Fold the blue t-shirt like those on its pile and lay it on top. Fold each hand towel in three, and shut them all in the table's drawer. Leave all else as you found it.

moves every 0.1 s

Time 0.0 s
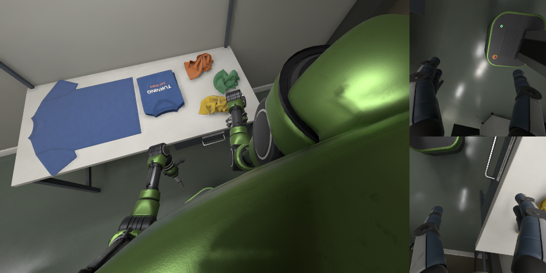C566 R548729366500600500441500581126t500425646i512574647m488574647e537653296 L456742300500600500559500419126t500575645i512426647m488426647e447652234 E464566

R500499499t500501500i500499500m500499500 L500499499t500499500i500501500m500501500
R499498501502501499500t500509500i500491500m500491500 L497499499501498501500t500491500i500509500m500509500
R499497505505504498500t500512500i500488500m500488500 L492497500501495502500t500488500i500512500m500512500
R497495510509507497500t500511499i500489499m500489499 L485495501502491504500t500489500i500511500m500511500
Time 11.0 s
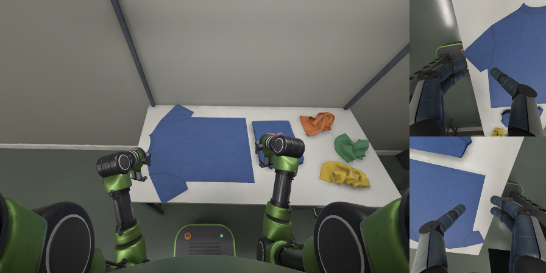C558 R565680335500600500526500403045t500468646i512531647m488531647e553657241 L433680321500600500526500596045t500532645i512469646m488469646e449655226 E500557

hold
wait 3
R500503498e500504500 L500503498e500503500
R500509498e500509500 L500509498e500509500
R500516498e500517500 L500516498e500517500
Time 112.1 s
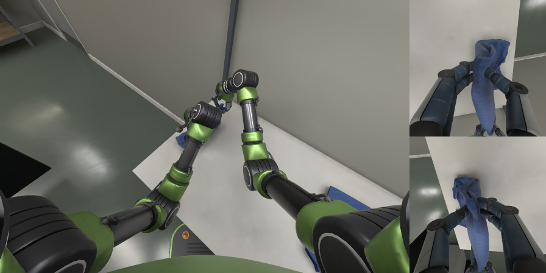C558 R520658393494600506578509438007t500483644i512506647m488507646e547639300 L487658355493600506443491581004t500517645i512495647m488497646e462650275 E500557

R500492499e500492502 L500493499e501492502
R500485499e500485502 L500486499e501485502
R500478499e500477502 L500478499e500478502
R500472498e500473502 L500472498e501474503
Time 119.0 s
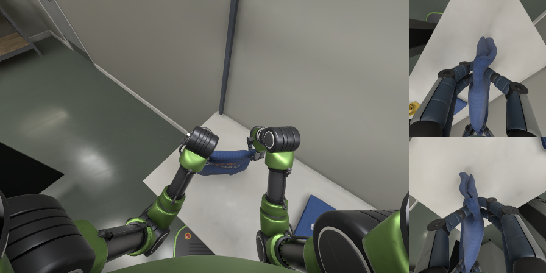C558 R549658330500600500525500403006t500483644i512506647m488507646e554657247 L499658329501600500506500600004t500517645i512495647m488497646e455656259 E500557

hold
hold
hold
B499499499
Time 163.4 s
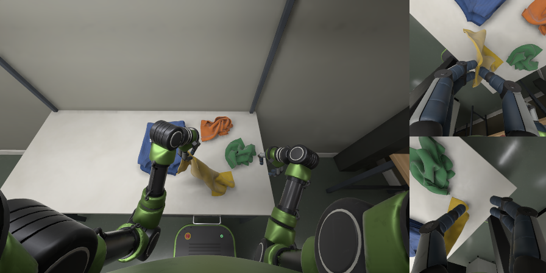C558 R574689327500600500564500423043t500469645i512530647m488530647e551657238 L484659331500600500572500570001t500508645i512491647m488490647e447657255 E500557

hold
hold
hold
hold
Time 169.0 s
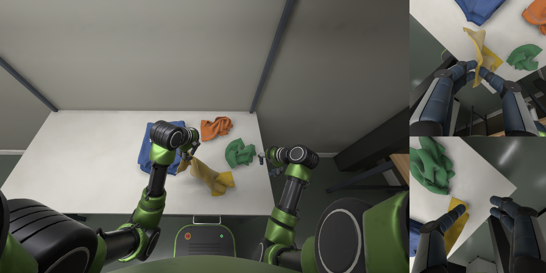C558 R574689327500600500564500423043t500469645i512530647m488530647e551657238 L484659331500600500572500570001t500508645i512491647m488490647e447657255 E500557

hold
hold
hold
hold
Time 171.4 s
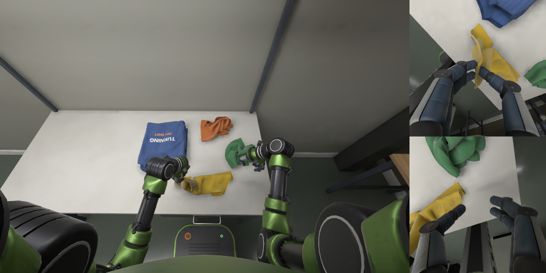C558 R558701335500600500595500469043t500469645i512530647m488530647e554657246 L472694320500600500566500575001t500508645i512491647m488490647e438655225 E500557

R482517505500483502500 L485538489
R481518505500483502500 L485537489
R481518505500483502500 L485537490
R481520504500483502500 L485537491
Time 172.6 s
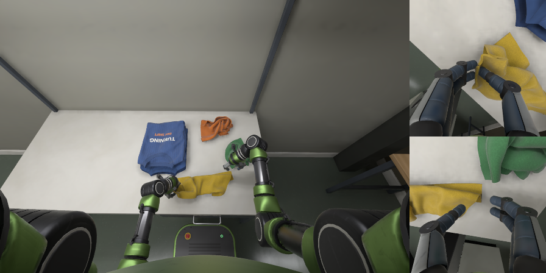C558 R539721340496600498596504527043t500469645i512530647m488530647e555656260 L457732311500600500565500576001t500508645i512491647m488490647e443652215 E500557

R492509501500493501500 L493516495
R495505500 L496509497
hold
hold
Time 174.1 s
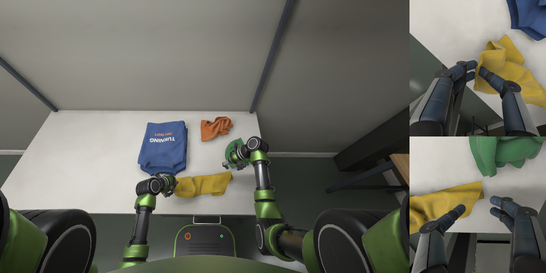C558 R539716339497600499600503503043t500469645i512530647m488530647e555657255 L455724311500600500568500573001t500508645i512491647m488490647e444652214 E500557

R503480495500523498500 L498467502500503500500
R502481495500523498500 L498466502500503500500
R502482494500523498500 L498465502500504500500
R503483493500523499500 L498464502500504500500
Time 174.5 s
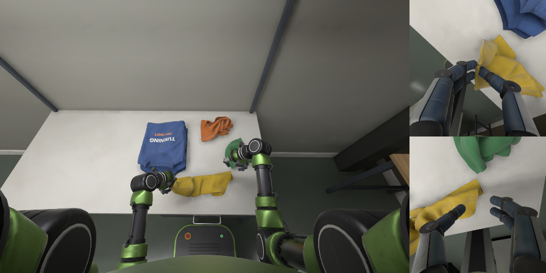C558 R539710338500600500597500476043t500469645i512530647m488530647e554657248 L454712312500600501571500570001t500508645i512491647m488490647e445651213 E500557

R503483492500523499500 L497463502500505500500
R504484492501523500500 L497462502500506500500
R503486492501523500500 L497461502500507500500
R503486491500523500500 L497461502499507500500
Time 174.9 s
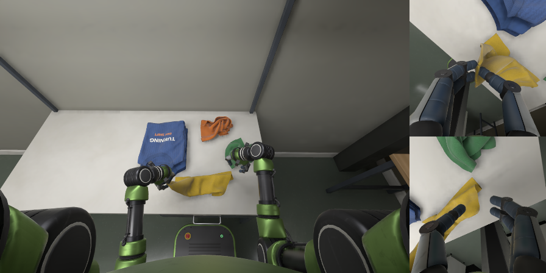C558 R541705335500600500587500451043t500469645i512530647m488530647e554657242 L453700313500600501576499565000t500508645i512491647m488490647e446652215 E500557

R503486491500523500500 L497461502499507500500
R503486491500523500500 L496461503499506500500
R503487491500522500500 L496462503500506500500
R502489492500519500500 L497467502500506500500
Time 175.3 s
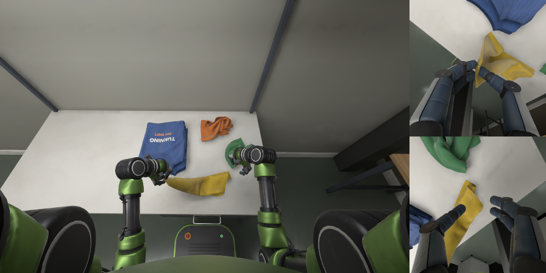C558 R542700333499600500571500430043t500469645i512530647m488530647e554657236 L452687315500600501580500559000t500508645i512491647m488491647e446654220 E500557

R502491494500515499500 L498474501
L499484500500503500500
hold
R500499499501501500500 L500497499
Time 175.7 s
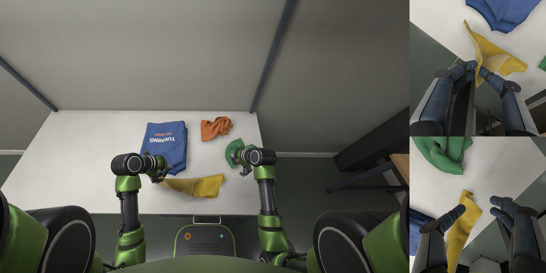C558 R542699332500600500564500423043t500469645i512530647m488530647e554656233 L452682315500600501582500557000t500508645i512491647m488491647e446655224 E500557

hold
hold
hold
hold
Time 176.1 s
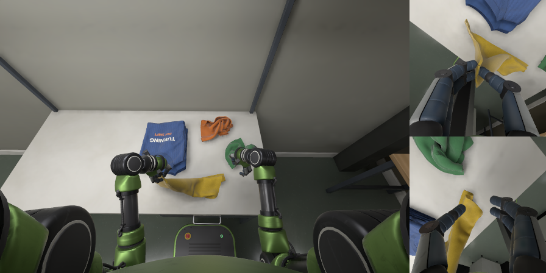C558 R542699332500600500563500423043t500469645i512530647m488530647e554656233 L452681315500600500582500557000t500508645i512491647m488491647e446655224 E500557

hold
hold
B500502500
B500507500
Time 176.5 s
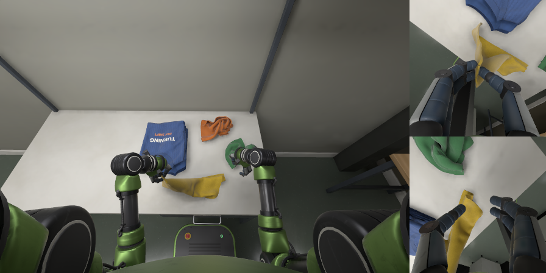C558 R542699332500600500563500423043t500469645i512530647m488530647e554656233 L452681315500600500582500557000t500508645i512491647m488491647e446655224 E500557

B500513500
B499519500
B499524500
B499530500
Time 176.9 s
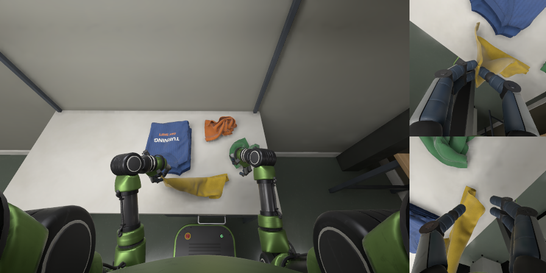C558 R542699332500600500563500423043t500469645i512530647m488530647e555656233 L451681315500600500582500557000t500508645i512491647m488491647e447655224 E500557

B499536500
B499541500
B499546500
B498550499
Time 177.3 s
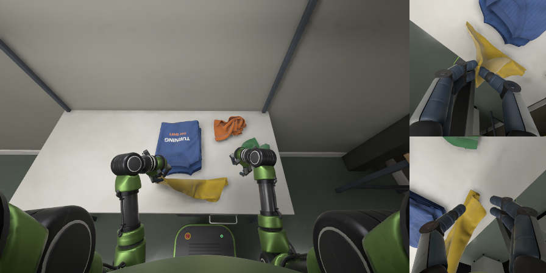C558 R542699332500600500563500423043t500469645i512530647m488530647e556656233 L452681315500600500582500557000t500508645i512491647m488491647e448655224 E500557

B498554499
B498558500
R499499498 B498562500
B498565500
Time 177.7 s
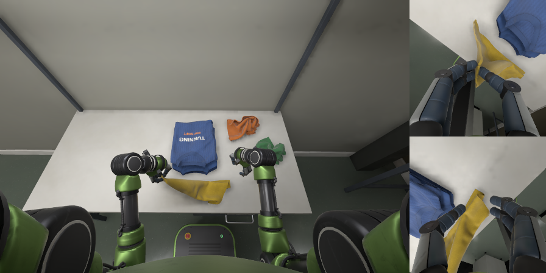C558 R542699332500600500563500423043t500469645i512530647m488530647e557656233 L452681315500600500582500557000t500508645i512491647m488491647e449655224 E500557

B498567500
B498569500
B498570499
B498571499
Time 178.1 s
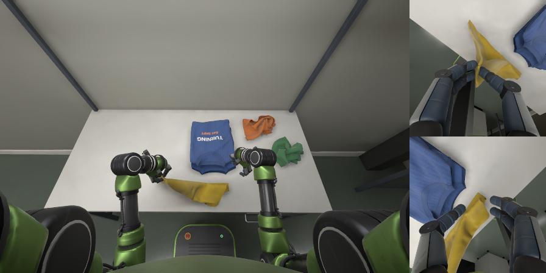C558 R542699332500600500563500423043t500469645i512530647m488530647e558656233 L452681315500600500582500557000t500508645i512491647m488491647e450655224 E500557

B498571500
B498571500
B498571500
B497570499
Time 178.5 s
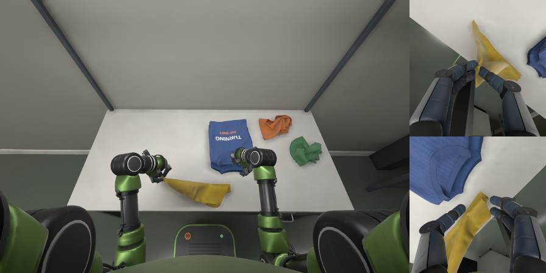C558 R542699332500600500563500423043t500469645i512530647m488530647e554656232 L452681315500600500582500557000t500508645i512491647m488491647e446655224 E500557

B497568499
B498566500
B498563500
B498560500
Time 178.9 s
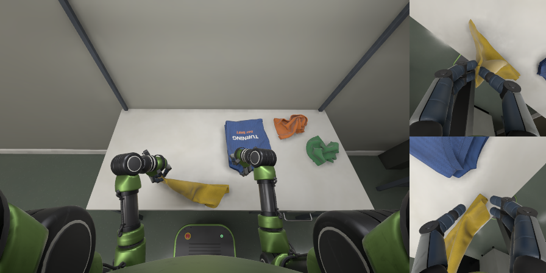C558 R542699332500600500563500423043t500469645i512530647m488530647e558656233 L452681315500600500582499557000t500508645i512491647m488491647e450655224 E500557

B498557500
B499553500
B499548499
B499543500
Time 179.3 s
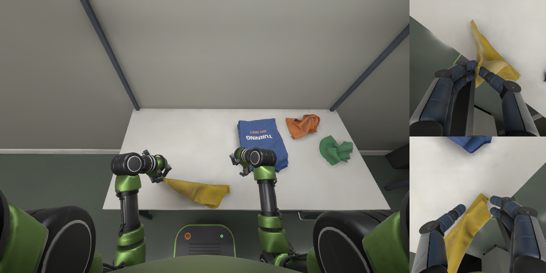C558 R543699332500600500563500423043t500469645i512530647m488530647e555656233 L452681315500600500582499557000t500508645i512491647m488491647e447655224 E500557

B499538500
B499533500
B499528500
B499522500
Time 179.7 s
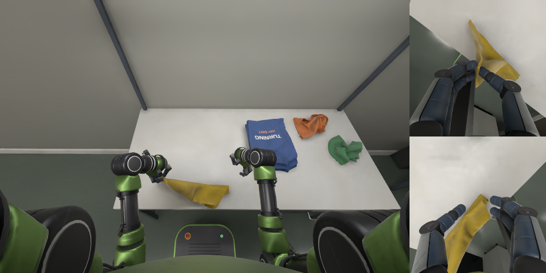C558 R543699332500600500563500423043t500469645i512530647m488530647e556656232 L452681315500600500582499557000t500508645i512491647m488491647e448655224 E500557

B499516500
B500510500
hold
hold
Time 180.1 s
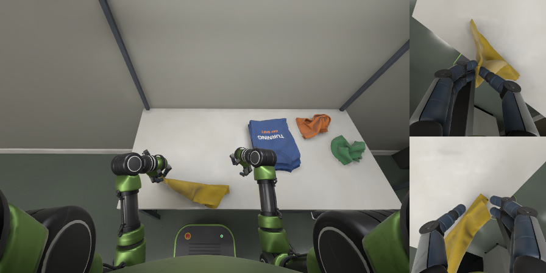C558 R543699332500600500563500423043t500469645i512530647m488530647e555656233 L452681315500600500582499557000t500508645i512491647m488491647e447655224 E500557

hold
hold
hold
hold
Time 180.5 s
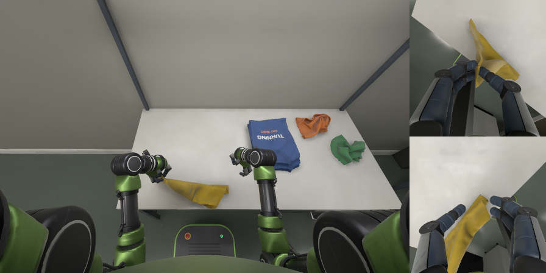C558 R542699332500600500563500423043t500469645i512530647m488530647e554656232 L452681315500600500582500557000t500508645i512491647m488491647e446655224 E500557

hold
hold
hold
L502499499
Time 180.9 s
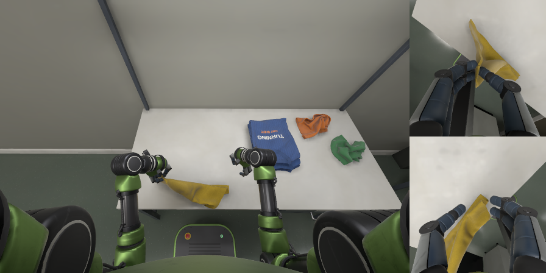C558 R542699332500600500563500423043t500469645i512530647m488530647e554656232 L452681315500600500582500557000t500508645i512491647m488491647e446655224 E500557

L503499500 B500502500
L505499500 B499504500
L505500501 B498506500
L507500500 B498507500
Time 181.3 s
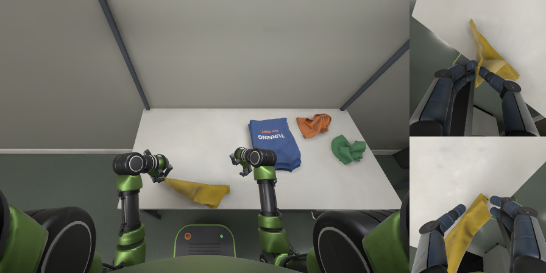C558 R542699331500600500563500423043t500469645i512530647m488530647e554656232 L453681315500600500582500557000t500508645i512491647m488491647e446655224 E500557

L509500501 B498509500
L512499502 B498510500
L513499503 B497511500
L515499503 B497513500
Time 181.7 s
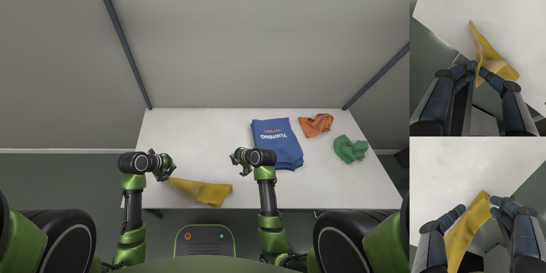C558 R542699331500600500563500423043t500469645i512530647m488530647e555656232 L458681316500600500582500557000t500508645i512491647m488491647e445655225 E500557

L516499502 B497514500
L517500502 B497514500
L518500503 B496515500
L520500504 B496516500
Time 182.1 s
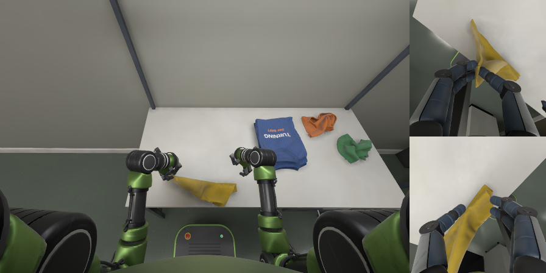C558 R542699331500600500563500423043t500469645i512530647m488530647e555656233 L464681318500600500582500557000t500508645i512491647m488491647e443655226 E500557

L520499504 B496516500
L520499504 B496516500
L520499504 B496516500
L520499504 B496516501
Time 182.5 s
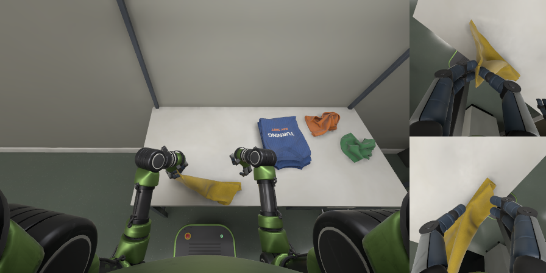C558 R542699332500600500563500423043t500469645i512530647m488530647e555656233 L471681319500600500582500557000t500508645i512491647m488491647e442656230 E500557

L520499504 B496516501
L520499503 B496516500
L519499503 B496515500
L518500503 B497514500
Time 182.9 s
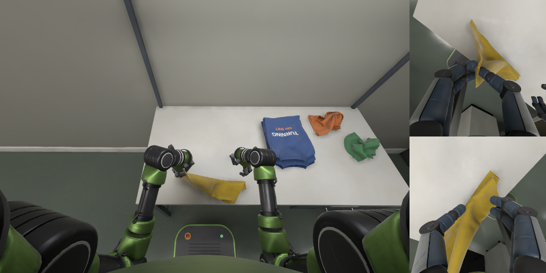C558 R542699331500600500563500423043t500469645i512530647m488530647e555656233 L477681321500600500582500557000t500508645i512491647m488491647e441656233 E500557

L517500503 B497514500
L517499503 B497513500
L515499503 B497511500
L512499502 B498509500
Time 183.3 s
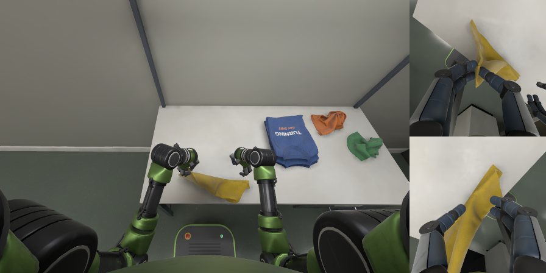C558 R542699331500600500563500423043t500469645i512530647m488530647e555656232 L483681322500600500582500557000t500508645i512491647m488491647e441657236 E500557

L511499501 B498508500
L510499501 B498507500
L508499500 B499506500
L506500500 B499504500
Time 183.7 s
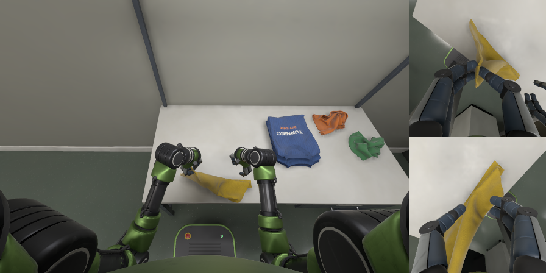C558 R542699332500600500563500423043t500469645i512530647m488530647e555656233 L486681323500600500582500557000t500508645i512491647m488491647e441657238 E500557

hold
hold
hold
hold
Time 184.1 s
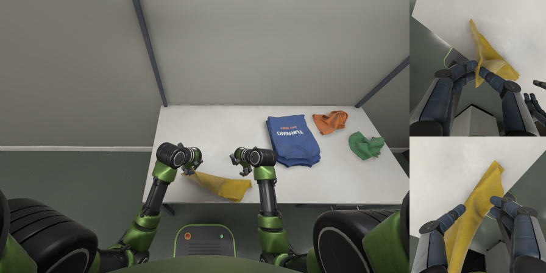C558 R542699332500600500563500423043t500469645i512530647m488530647e554656232 L486682323500600500582500557000t500508645i512491647m488491647e441657238 E500557

hold
hold
L497502496
L496504493500501500500
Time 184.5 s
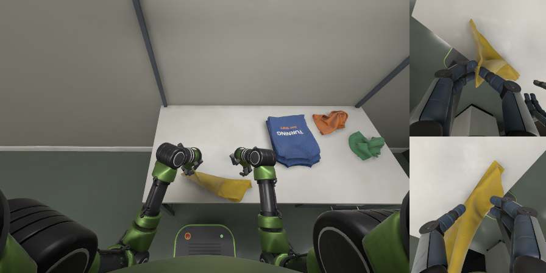C558 R542699331500600500563500423043t500469645i512530647m488530647e554656232 L486682323500600500582500557000t500508645i512491647m488491647e441657238 E500557

L493508489
L491511486500502500500
L488515482500503500500
L486518479500503500500
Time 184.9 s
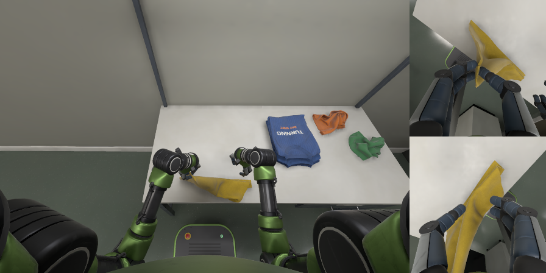C558 R542699331500600500563500423043t500469645i512530647m488530647e554656232 L483686318500600500584500555000t500508645i512491647m488491647e438656232 E500557

L485520476500503500500
L484521476500503500500
L484521476500503500500
L484522477500503500500
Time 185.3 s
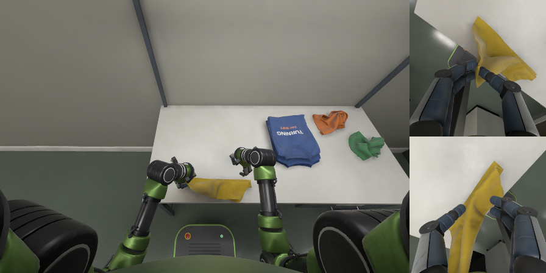C558 R542699332500600500563500423043t500469645i512530647m488530647e554656233 L477693311500600500586500552000t500508645i512491647m488491647e436654222 E500557

L485523477500503500500
L487525478500503500500
L488526479
L489527481
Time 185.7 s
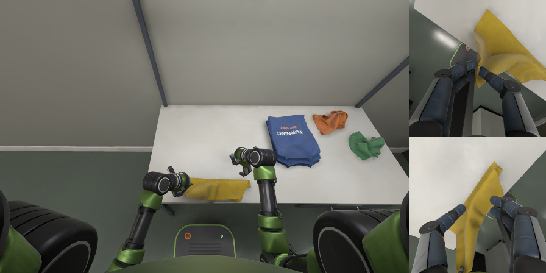C558 R542699332500600500563500423043t500469645i512530647m488530647e554656233 L473702304500600500587500549000t500508645i512491647m488491647e434651213 E500557

L489528482
L490529483
L491530483
L492530483
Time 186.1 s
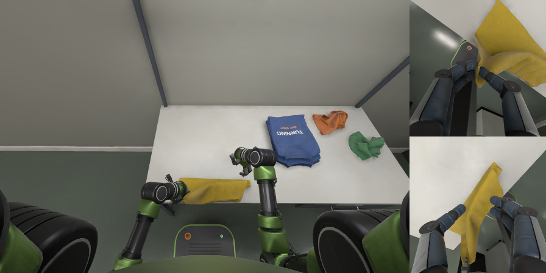C558 R542699332500600500563500423043t500469645i512530647m488530647e554656233 L470712298500600500587500549000t500508645i512491647m488491647e434648206 E500557

L492530484
L491530484
L492527486
L493523488
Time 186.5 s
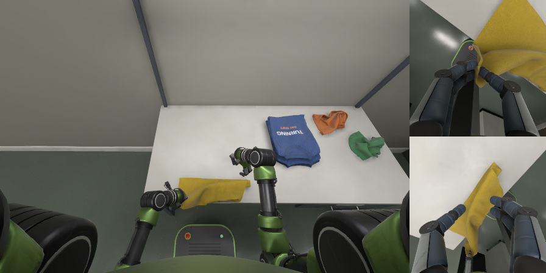C558 R542699332500600500563500423043t500469645i512530647m488530647e554656233 L467721294500600500587500549000t500508645i512491647m488491647e435646202 E500557

L495518490
L497513492
L498507495
L499503498
